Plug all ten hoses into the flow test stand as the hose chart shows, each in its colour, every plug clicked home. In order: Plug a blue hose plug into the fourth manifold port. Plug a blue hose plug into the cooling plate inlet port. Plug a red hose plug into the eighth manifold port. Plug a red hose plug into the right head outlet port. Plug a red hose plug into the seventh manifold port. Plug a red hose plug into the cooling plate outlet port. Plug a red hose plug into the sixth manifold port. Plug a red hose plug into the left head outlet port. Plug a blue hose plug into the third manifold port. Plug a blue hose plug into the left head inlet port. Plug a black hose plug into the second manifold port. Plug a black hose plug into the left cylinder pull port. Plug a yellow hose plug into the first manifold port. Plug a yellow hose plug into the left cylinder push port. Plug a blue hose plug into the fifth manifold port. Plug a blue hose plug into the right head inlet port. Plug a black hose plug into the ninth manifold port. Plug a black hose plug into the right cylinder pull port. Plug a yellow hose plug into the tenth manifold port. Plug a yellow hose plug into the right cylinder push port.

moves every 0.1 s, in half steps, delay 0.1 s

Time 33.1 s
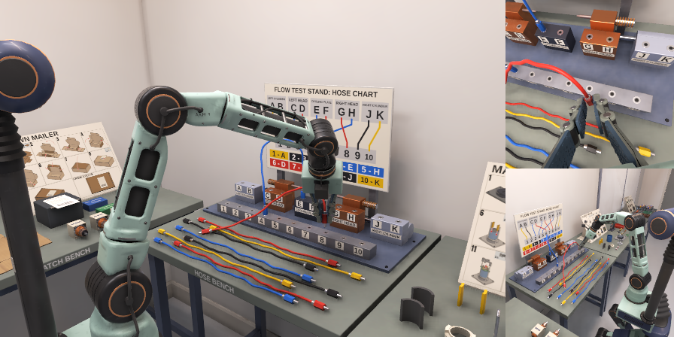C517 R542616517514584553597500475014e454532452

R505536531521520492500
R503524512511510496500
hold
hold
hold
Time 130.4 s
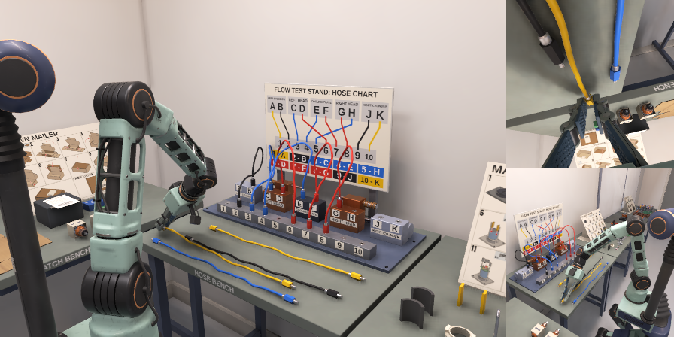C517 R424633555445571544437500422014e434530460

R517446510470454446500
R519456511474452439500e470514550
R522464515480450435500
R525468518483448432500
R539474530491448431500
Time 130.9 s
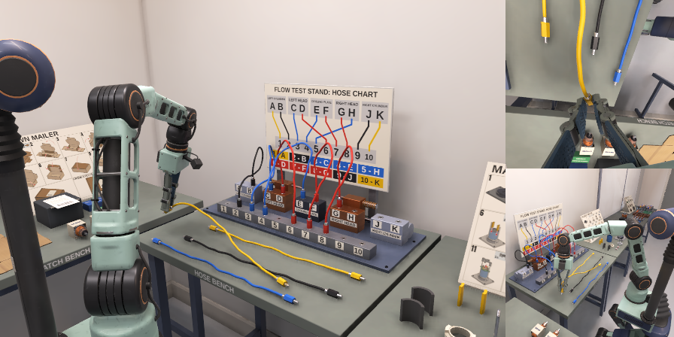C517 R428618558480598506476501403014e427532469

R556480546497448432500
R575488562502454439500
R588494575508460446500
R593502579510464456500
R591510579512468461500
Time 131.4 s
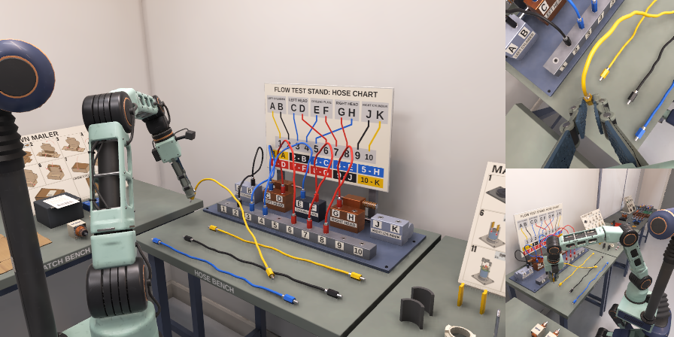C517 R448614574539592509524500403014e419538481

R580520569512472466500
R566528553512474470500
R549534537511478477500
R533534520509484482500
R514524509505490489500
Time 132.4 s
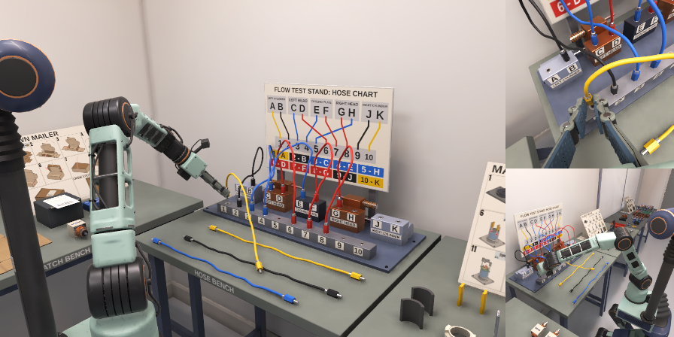C517 R467622589559574532547500412014e418541485

hold
hold
hold
hold
hold
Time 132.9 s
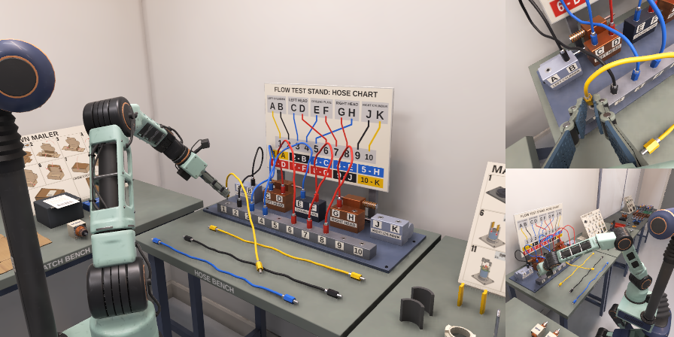C517 R467622589559574532547500412014e418541485

R501506498501500498500
R499510497
R498514499501500498500
R500516500
R500516500
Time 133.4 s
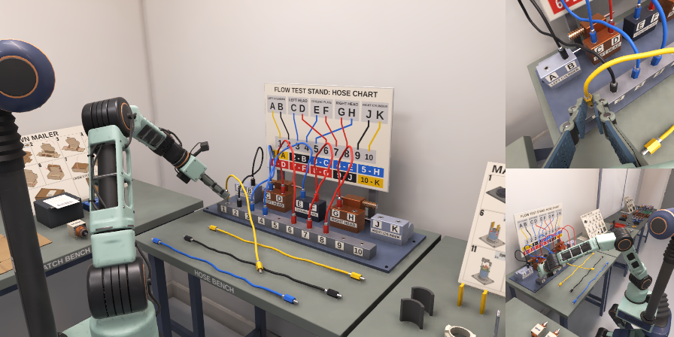C517 R467625589560573532547500412014e417541485

R500516500
R500526500
R500536500
R500538500
R500544500
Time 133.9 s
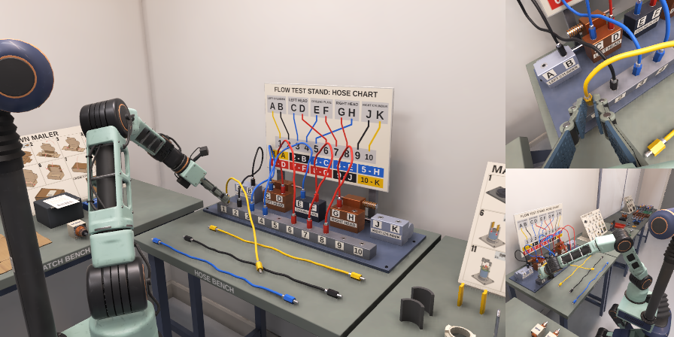C517 R467629589561572533547501412014e415542487

hold
R500534500
R500520500
R500506500
R500498500
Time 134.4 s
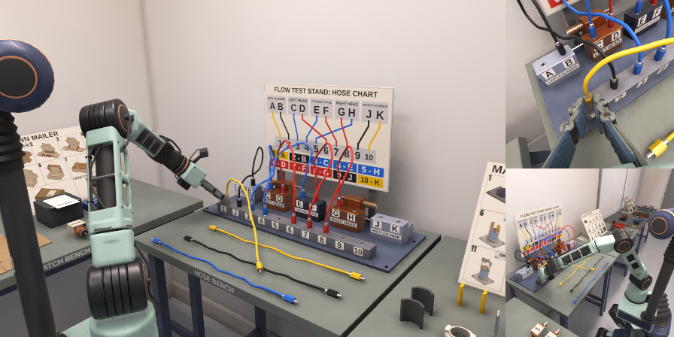C517 R467629589561572533547500412014e415542486

R500492500
R500494500
R500498500
R498500499
hold
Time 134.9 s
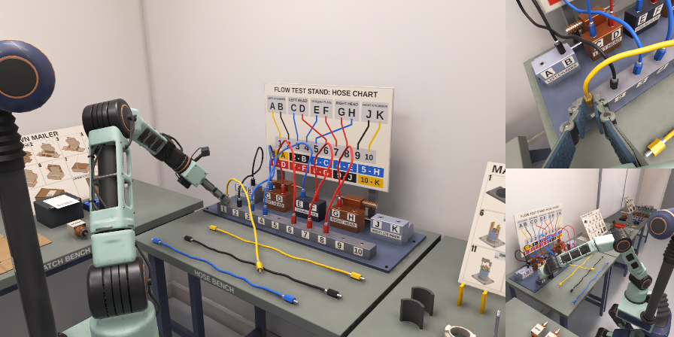C517 R467628589560573532547500412014e416542486

hold
R500500500500500500510
R500500500500500500508
hold
hold
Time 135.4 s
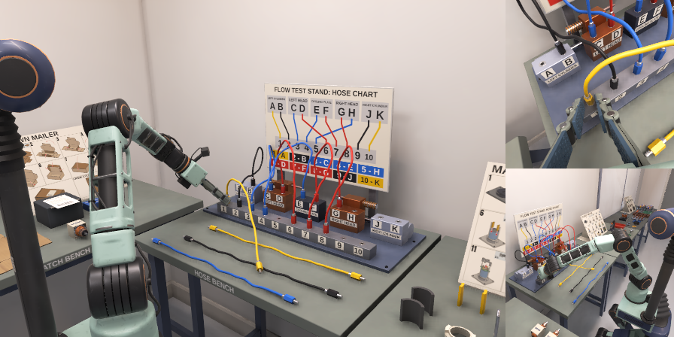C517 R467628589560573532547500412022e416542486

R491488491
R476468480499498502500
R475452455493490510524
R489448422485478522500
R511452397476468533500
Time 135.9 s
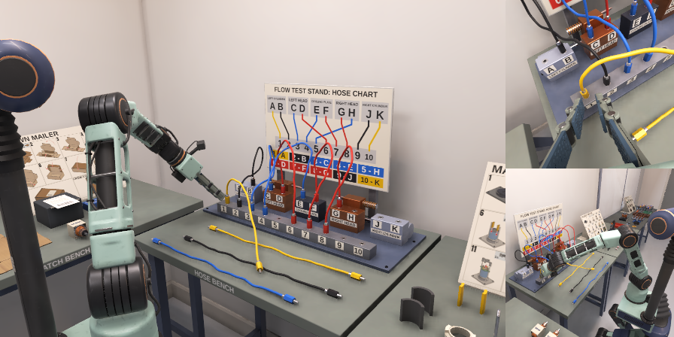C517 R463621582554577533552499415028e418537479

R528460385469462538500
R537472385464458538500
R540478382458454538500
R546482380454452536500
R551490378451452532500
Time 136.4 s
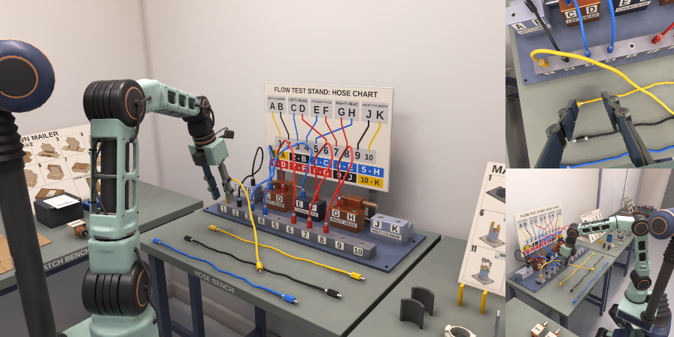C517 R472611550514597518581499442046e431528457

R553500379448454526500
R555510380446456521500
R559520380446458516500
R560528382448458511500
R555536393452460508500e517518539
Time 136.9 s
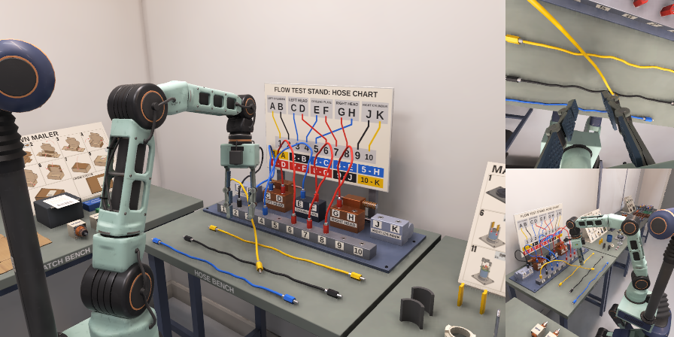C517 R487613518495596473598499482046e440531464

R547540410456466504500
R534544434462470500500
R521546461470478497500
R508536484481486498500
R503518495
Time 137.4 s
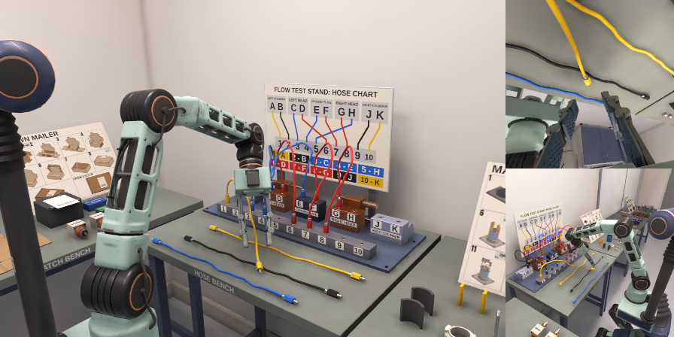C517 R496625500505582443600500509046e443535473

hold
hold
hold
R500520500500500500476
R502536501
R502540501502500501500
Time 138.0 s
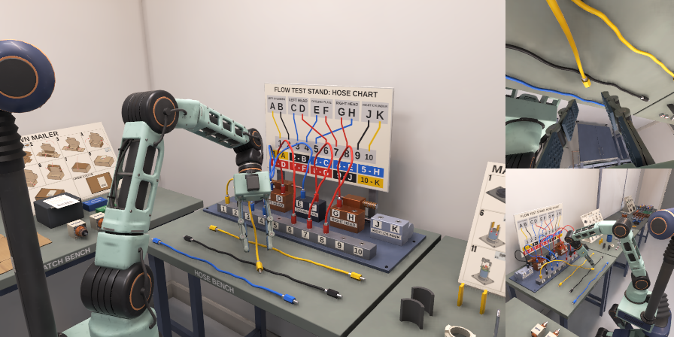C517 R496628499506581442599500511045e443536475

R500536500
R500530500
R500522500
R500512500
R500504500
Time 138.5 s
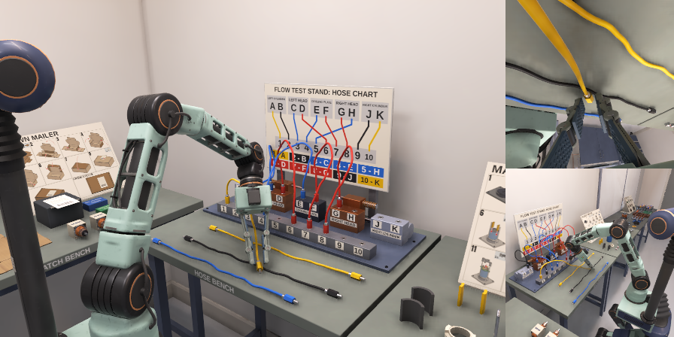C517 R496637499506581442599500510022e445538478

R500502500
R500500500500500500477
hold
hold
hold
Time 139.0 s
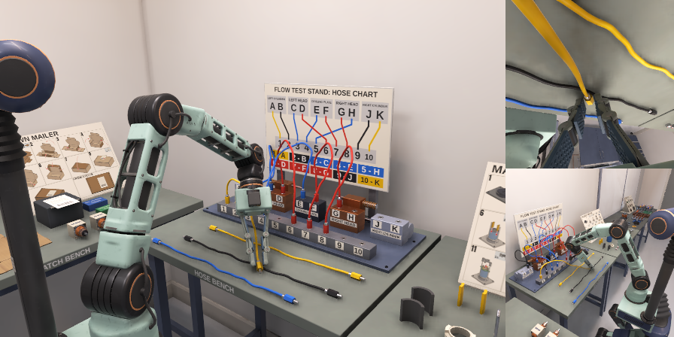C517 R496637499506581442599500510015e445538478

hold
hold
hold
hold
R497474505504504500500
R492448516511508501500
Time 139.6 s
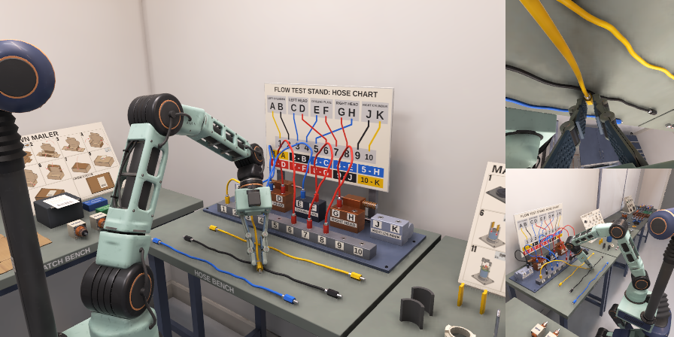C517 R496637499506581442599500510014e445538478

R476442546520516500500
R461450581526522501500
R451464603527522499500
R445476611529524498500
R442484614529524498500
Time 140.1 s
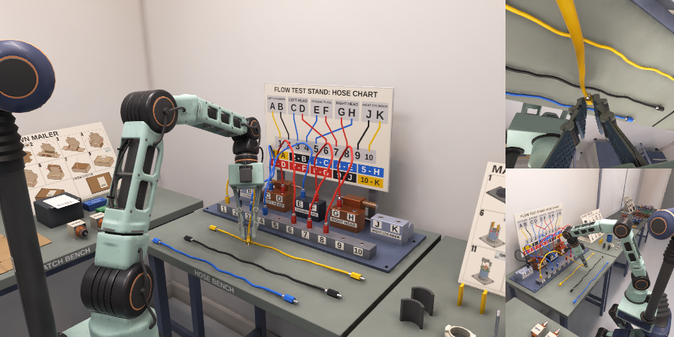C517 R489624515498591459600500495014e443536474

R442486614530524497500
R443490615529522494500
R442490614529522494500
R442488614528524491500
R443488615528524491500
